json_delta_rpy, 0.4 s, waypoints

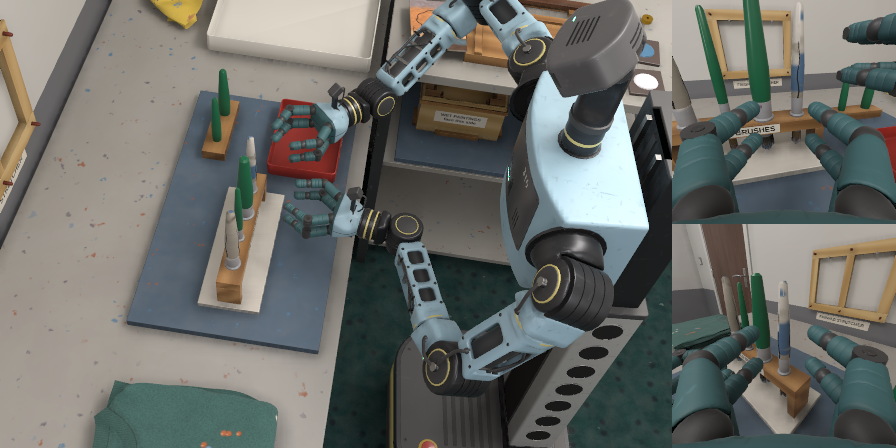R 523 -203 199, 79 61 0, 61 -79 0, 44, tips 19 -30 131, 19 30 131, -19 30 131, -19 -30 131. L 495 -103 137, 96 -26 2, -26 -96 -4, 45, tips 19 30 131, 19 -31 131, -19 -31 131, -19 31 131. Base. Camera 468 910 1469, -3 -59 -81, -100 -4 7

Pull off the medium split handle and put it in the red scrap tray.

{"right": {"position": {"x": 0.0, "y": 0.0, "z": 0.1}, "rotation": {"roll": -0.1, "pitch": 0.0, "yaw": 0.0}, "thumb": {"thumb_x": 0.0, "thumb_y": 0.2, "thumb_z": -0.3}, "index": {"index_x": 0.0, "index_y": 0.1, "index_z": 0.1}, "middle": {"middle_x": 0.0, "middle_y": 0.1, "middle_z": 0.1}, "ring": {"ring_x": 0.0, "ring_y": -0.9, "ring_z": 0.1}}, "left": {"position": {"x": 3.3, "y": -34.0, "z": -11.2}, "rotation": {"roll": -1.7, "pitch": 1.3, "yaw": 3.3}, "thumb": {"thumb_x": 0.0, "thumb_y": 0.3, "thumb_z": -0.3}, "index": {"index_x": 0.0, "index_y": -0.5, "index_z": -0.7}, "middle": {"middle_x": 0.0, "middle_y": -0.4, "middle_z": -0.7}, "ring": {"ring_x": 0.0, "ring_y": 0.5, "ring_z": -0.7}}}
